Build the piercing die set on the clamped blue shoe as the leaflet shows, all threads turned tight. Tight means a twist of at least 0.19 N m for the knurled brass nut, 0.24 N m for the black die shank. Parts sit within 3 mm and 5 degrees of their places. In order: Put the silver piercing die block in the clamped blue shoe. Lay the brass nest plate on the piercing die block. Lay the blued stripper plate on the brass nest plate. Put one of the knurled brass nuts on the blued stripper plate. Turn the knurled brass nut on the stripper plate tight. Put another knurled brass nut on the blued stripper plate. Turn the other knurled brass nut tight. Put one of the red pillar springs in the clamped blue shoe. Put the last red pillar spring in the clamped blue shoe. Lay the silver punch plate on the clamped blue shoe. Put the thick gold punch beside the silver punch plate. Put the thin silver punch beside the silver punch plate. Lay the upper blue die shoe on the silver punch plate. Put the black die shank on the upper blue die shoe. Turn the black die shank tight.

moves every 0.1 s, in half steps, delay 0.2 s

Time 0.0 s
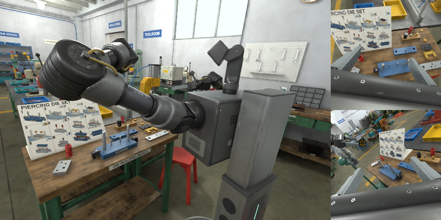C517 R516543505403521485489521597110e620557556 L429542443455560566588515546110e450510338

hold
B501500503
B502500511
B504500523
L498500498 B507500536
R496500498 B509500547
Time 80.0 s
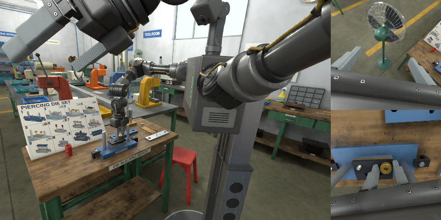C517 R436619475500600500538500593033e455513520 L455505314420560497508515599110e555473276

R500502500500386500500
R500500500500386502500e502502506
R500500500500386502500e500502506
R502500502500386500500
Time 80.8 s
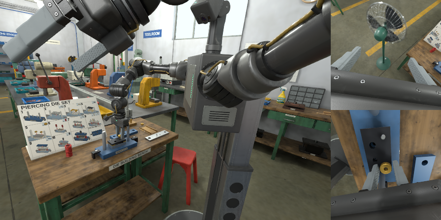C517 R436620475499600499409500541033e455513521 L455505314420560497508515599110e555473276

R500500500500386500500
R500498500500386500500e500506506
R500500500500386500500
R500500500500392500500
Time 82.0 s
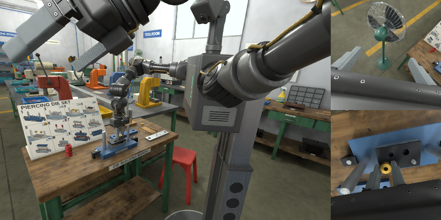C517 R436619475500600499435500424024e455512520 L455505315420560497508515599110e555473276

hold
R500500500500544500500
R500500500500586500500
R500500500500612500500
R500500500500612500500
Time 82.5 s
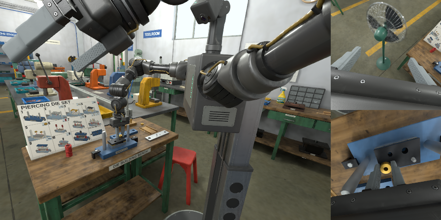C517 R436619475500600500423500437024e455512520 L455505314420560497508515599110e555473276

R500500498500614500500
R500500498500614500500
R500500498500614500500e504520508
R500500500500614500500
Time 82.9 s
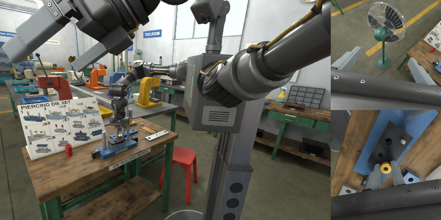C517 R436619475500600500402500517024e456518523 L455505315420560497508515599110e555473276

R498500500500614500500
R498500500500616500500
R498500500500614500500e504514506
R498500500500616500500
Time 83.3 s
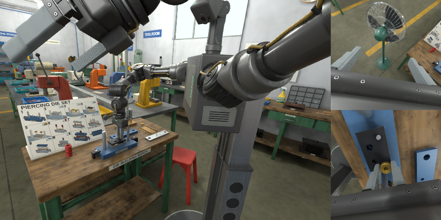C517 R436619475499600500434500575024e457521524 L455505314420560497508515599110e555473276

R498500500500614500500
R498500500498614500500
R498500500498612500500e500502500
R498500500500614500500
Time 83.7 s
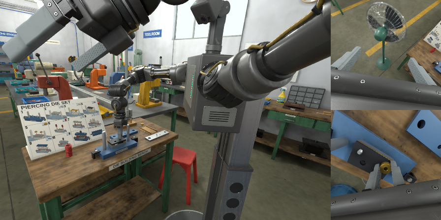C517 R436620475499600500515500599024e458526526 L455505314420560497508515599110e555473276

R498500500500614500500e500496500
R498500500500614500500e500496500
R498500500500614500500
R498500500500614500500e500500500
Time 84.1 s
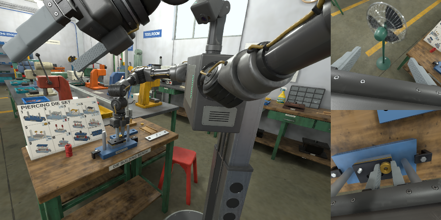C517 R436620475500600501579500561024e457526525 L455505314420560497508515599110e555473276

R500500500500616500500e498494498
R500500500500614500500
R500500500500614500500e500498500
R500500500500614500500e500496500
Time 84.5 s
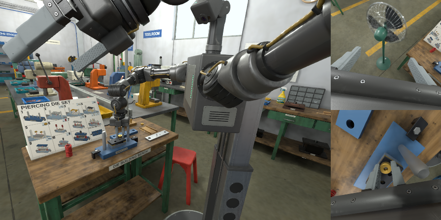C517 R436620475500600501599500488024e457526525 L455505314420560497508515599110e555473276

R500500500500614500500
R500500500500614500500e500502500
R500500500500614500500e500494502
R500500500500606500510
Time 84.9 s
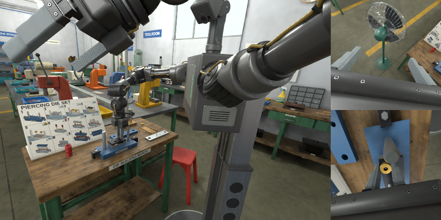C517 R436620475500600500562500422024e457526525 L455505314420560497508515599110e555473276

R500500500500572500508
R500500500500532500500
hold
R500500500500492500500
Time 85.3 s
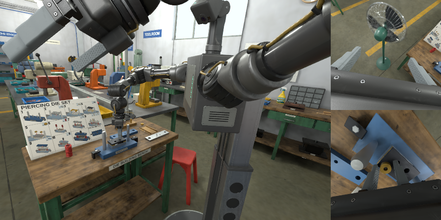C517 R436620475500600500517500401032e458527525 L455505314420560497508515599110e555473276

R500500500500456500500
R500500500500416500500e496484494
R500500500500392500500
R500500500500386500500
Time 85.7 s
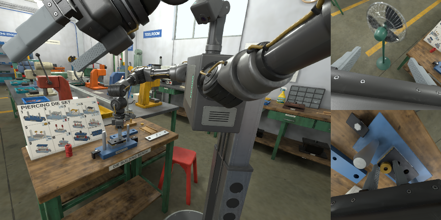C517 R436620475500600500533500406032e457526525 L455505314420560497508515599110e555473276

R502500500500386500500e496478494
R500498502500386500500
R500498500500386500500
R500500500500386500500e496476492
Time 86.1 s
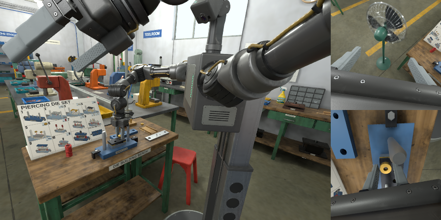C517 R436620475500600500589500455032e457522524 L455505314420560497508515599110e555473276

R500500500500386500500
R500500500500386500500
R500498500500386500500e496474490 Le500500498
R500500502500386502500
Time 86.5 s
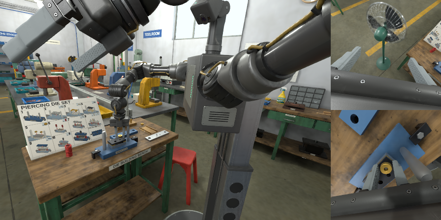C517 R436620475500600501595500530032e456518522 L455505314420560497508515599110e555473276

R500500500500386500500
R500500500500386500500e498494500
R500498500500386500500
R500500502500386500500e500500506
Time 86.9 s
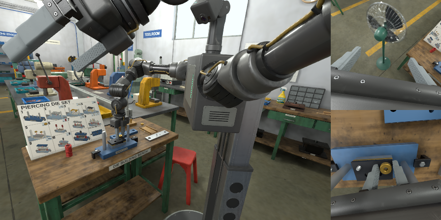C517 R436620475500600501548500588032e455514520 L455505314420560497508515599110e555473276

R500500500500384500500
R500500500500386500500e500498502
R500500500500386500500e500504506
R500500500500386500500
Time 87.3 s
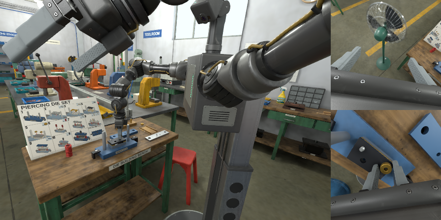C517 R436620475499600500464500593032e455513520 L455505315420560497508515599110e555473276

R500500500500386500500e500504506
R500500500500384500500
R502500500500386500500e500500504
R500498500500386500500e500500502
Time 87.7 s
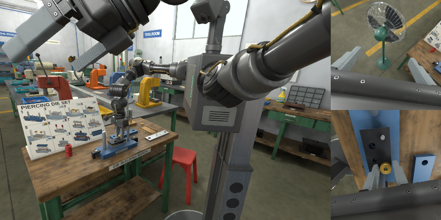C517 R436620475499600500413500550032e455513520 L455505314420560497508515599110e555473276

R500500500500388500500
R500502500500386500500e500504502
R500500500500386500500
R502500500500392500500
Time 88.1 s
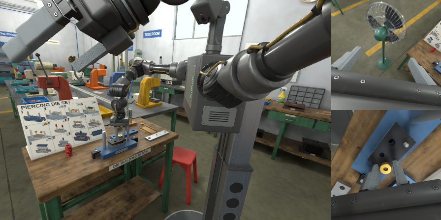C517 R436620475500600500406500466032e455513520 L455505314420560497508515599110e555473276

R500498500500428500500
R500498500500470500500
hold
R500500500500500500481
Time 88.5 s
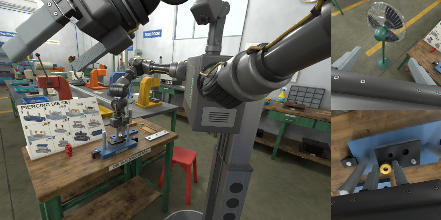C517 R436620475500600500434500425032e455512519 L455505314420560497508515599110e555473276

hold
hold
hold
hold
hold
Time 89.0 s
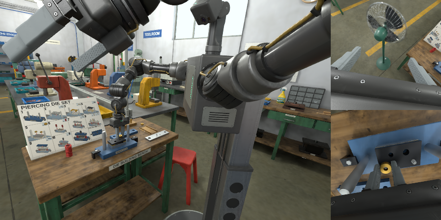C517 R436620475500600500434500424024e455512519 L455505315420560497508515599110e555473276

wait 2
R500500500498546500500
R500500498498592500500
R500500498500620500500
R500500498500622500500
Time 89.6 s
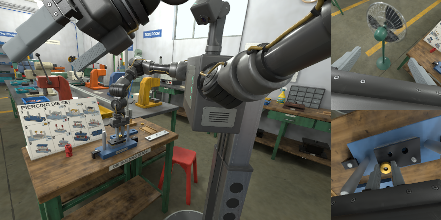C517 R436620475500600500422500437024e455512519 L455505314420560497508515599110e555474276

R500500498500624500500
R500500498500626500500
R500500498500624500500
R498500498500622500500
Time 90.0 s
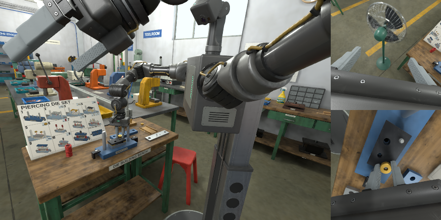C517 R436620475500600500401500515024e456517522 L455505315420560497508515599110e555474276

R498500498500622500500e504518506
R498500498500624500500
R498500500500624500500
R498500500500624500500
